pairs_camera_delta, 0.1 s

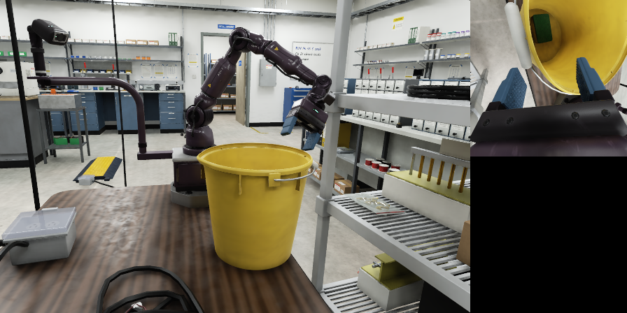R 175 -49 833, -43 87 -26, -81 -49 -31, 73. Camera 451, 2 -97 -25

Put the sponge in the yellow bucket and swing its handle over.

position x=+0 y=+8 z=+2 rotation rx=+0.1 ry=+0.0 rz=+0.0
